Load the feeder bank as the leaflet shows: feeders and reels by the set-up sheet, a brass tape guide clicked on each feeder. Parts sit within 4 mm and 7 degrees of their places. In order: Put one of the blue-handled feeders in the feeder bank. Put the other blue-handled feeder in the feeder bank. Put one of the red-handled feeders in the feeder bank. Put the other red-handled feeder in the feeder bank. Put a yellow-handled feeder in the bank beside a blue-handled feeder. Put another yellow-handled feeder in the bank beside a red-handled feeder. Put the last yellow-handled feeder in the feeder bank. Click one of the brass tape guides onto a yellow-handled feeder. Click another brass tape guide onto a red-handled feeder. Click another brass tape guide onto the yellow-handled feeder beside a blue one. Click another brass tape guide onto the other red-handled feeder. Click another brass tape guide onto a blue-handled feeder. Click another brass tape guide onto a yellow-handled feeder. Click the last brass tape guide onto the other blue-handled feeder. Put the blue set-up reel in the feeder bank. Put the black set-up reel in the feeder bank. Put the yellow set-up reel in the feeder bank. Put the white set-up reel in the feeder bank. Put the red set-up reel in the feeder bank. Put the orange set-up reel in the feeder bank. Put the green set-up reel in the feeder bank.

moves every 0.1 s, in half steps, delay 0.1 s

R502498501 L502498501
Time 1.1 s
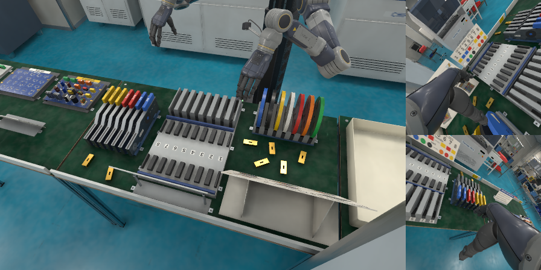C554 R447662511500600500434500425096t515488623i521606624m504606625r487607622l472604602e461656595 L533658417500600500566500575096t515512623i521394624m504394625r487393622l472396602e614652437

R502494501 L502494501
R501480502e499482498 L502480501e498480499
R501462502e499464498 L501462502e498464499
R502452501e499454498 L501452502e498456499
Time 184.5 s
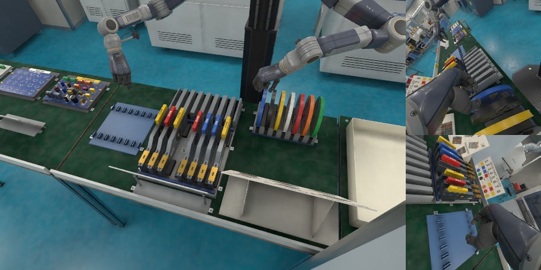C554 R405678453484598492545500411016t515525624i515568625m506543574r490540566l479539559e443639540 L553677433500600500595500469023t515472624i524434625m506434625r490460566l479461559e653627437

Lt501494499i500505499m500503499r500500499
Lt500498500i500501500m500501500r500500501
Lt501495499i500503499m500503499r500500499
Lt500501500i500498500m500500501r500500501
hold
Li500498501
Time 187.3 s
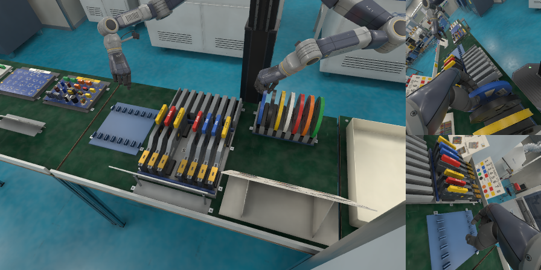C554 R405678453484598492545500411016t515525624i515568625m506543574r490540566l479539559e443639540 L554678432500600499595500469009t515466624i524441625m506441625r490460561l479460555e653627437

L482424510502500499500e483464464
L457448517e462474451
L434472522r500499498l500499498e440486441
L418490527e422494438
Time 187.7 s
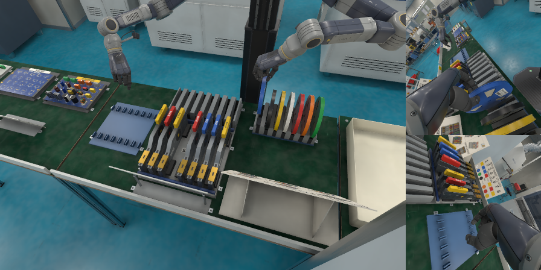C554 R405678453484598492545500411016t515525624i515568625m506543574r490540566l479539559e443639540 L549663434500600500595499469009t515466624i524441625m506442625r490460558l479460553e649619429

L411498531e408496440
L409500532r499498499l500499499e403498448
L411502531e399498458
L421508529e410502471
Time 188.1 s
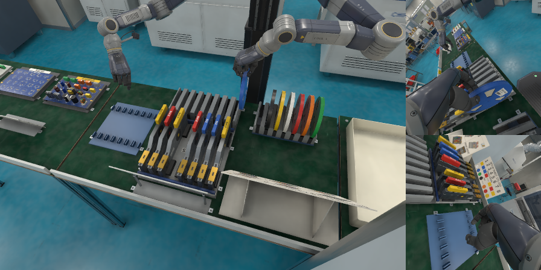C554 R405678453484598492545500411016t515525624i515568625m506543574r490540566l479539559e443639540 L530662440501600500595499469009t515466624i524441625m506442625r490459556l478459551e629618416

L434516524e426506483
L460528514
L483536507
L499524504
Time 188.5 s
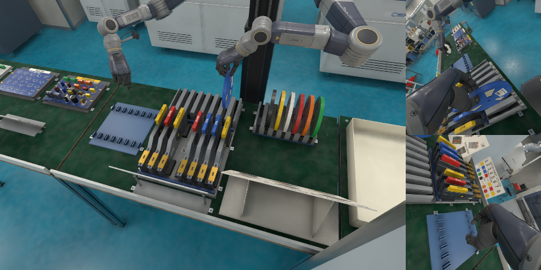C554 R404678453484598492545500411016t515525624i515568625m506543574r490540566l479539559e443638540 L515665445501600500595499469009t515466624i524441625m506442625r490458556l478459551e613619412

hold
hold
hold
hold
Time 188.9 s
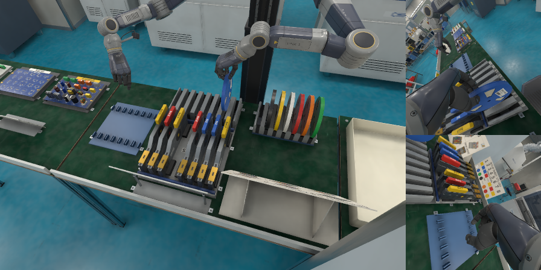C554 R405678453484598492545500411016t515525624i515568625m506543574r490540566l479539559e443638540 L514669445500600500595500469009t515466624i524441625m506442625r490458556l478459551e613621413

hold
hold
L498502501
L496506499
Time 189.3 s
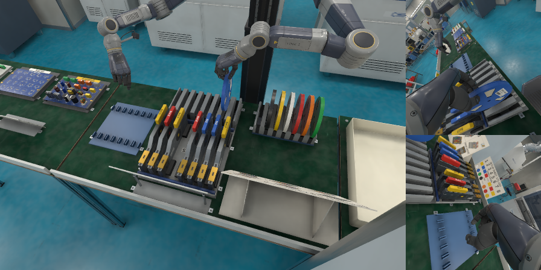C554 R405678453484598492545500411016t515525624i515568625m506543574r490540566l479539559e443638540 L514669445500600500595500469009t515466624i524441625m506442625r490458556l478459551e613621413

L496514501
L499522502
L502534501
L504542501
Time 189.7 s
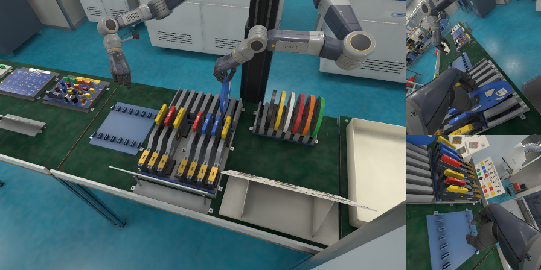C554 R405678453484598492545500411016t515525624i515568625m506543574r490540566l479539559e443638540 L513673445500600500595499469009t515466624i524441625m506442625r490458556l478459551e612623413

L506544500e506518506
L506540500e506516506
L506532498e504514507
L504524501e502510506
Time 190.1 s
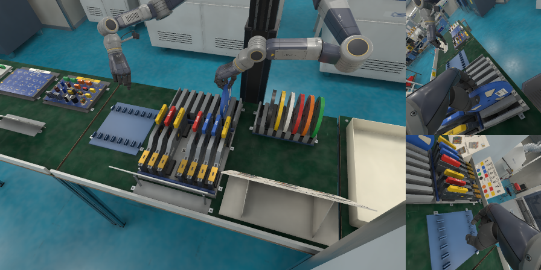C554 R405678453484598492545500411016t515525624i515568625m506543574r490540566l479539559e443639540 L514682445500600500595500469009t515466624i524441625m506442625r490458556l478459551e613627415

L503512503
hold
L502500501
hold
Lt501490497i499504499m500506497r500499500
Lt500497499i500501500m500502499
Lt500501500i500499500m500499500r500501500
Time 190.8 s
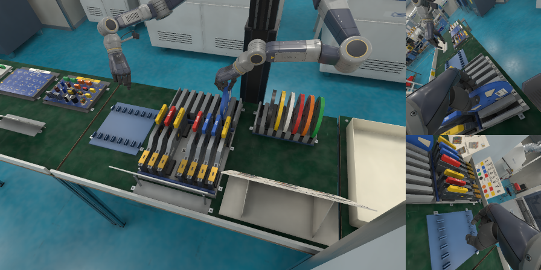C554 R405678453484598492545500411016t515525624i515568625m506543574r490540566l479539559e443638540 L514685445500600500595500469010t515466624i523441625m507441625r490457556l478459551e613629416

L502498501t500502500i500498500m500498500r500501500
L502496501t500503500i500497500m500497500
L502480501i500497500m500497500
L506460500m500496500r500500501l500501501
L518446497t500501500r500502503l500501503
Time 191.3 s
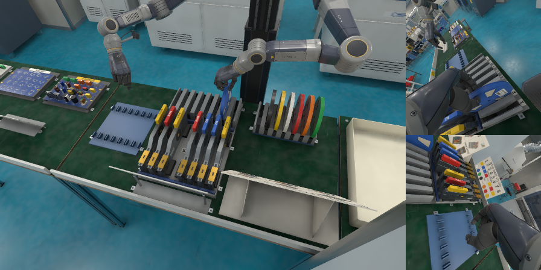C554 R405678453484598492545500411016t515525624i515568625m506543574r490540566l479539559e443638540 L514683445500600500595500469016t515469624i524438625m507438625r490458556l478459551e613628415

L535442491i500499500r500501506l501502506
L564456483r500501504l501501505e564474505
L589478475r500500503e592482522
L602490471r500500502l500500502e608488538
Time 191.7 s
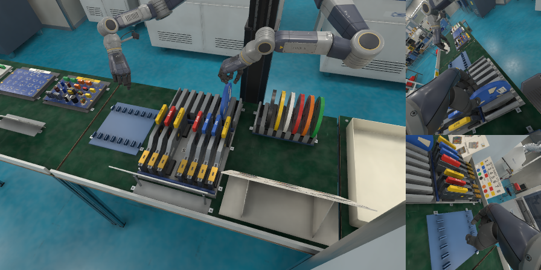C554 R404678453484598492545500411016t515525624i515568625m506543574r490540566l479539559e443639540 L521672443500600500595500469019t515470624i524436625m507435625r490460561l479461556e621623415

L606492470r500500502e608488551
L606492470500500500500r500500502l500500502e603490563
L604492470r500500502e595492571
L598498472r500500502e583492573
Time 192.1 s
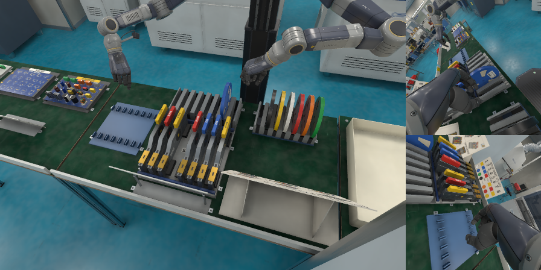C554 R405678453484598492545500411016t515525624i515568625m506543574r490540566l479539559e443639540 L543670436500600500595500469019t515470624i524436625m507435625r490460564l478461558e645620426

L589506475l501500501e565496568
L561528481e541508550
L532546490e515518529
L511548496e502522514
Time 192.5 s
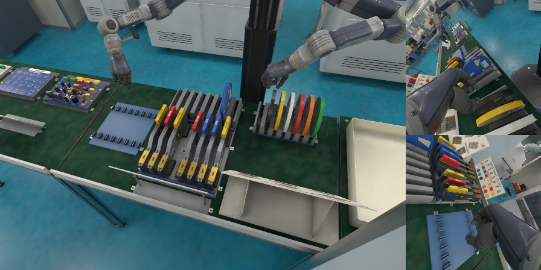C554 R405678453484598492545500411016t515525624i515568625m506543574r490540566l479539559e443639540 L561672430499600500595501469019t515470624i524436625m507435625r490460566l479461559e659620441

L504542499e498518507
L501536502e497514503
L502532501
L501518502
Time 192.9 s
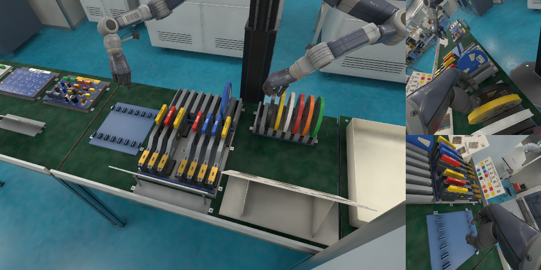C554 R405678453484598492545500411016t515525624i515568625m506543574r490540566l479539559e442639540 L563682429500600500595500469019t515470624i524436625m507435625r490460566l479461559e659625443

L502506501
hold
hold
Lt500497500i500503500m500505500
L501500502t500496500i500504500
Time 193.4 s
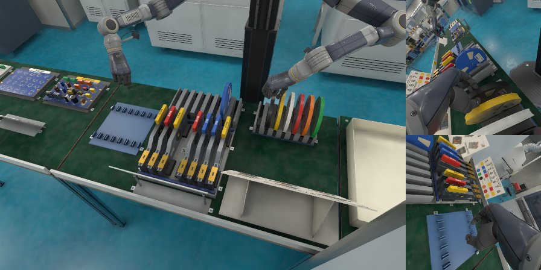C554 R405678453484598492545500411016t515525624i515568625m506543574r490540566l479539559e443639540 L563685429500600500595500469019t515470624i524436625m507435625r490460566l479461559e659626444

Lt500496500i500504500m500506500
Lt500496500i500504500m500505500
L502500501t500499500i500499500m500501499
Lt501494498i500501499m499503498r500500499l500500499
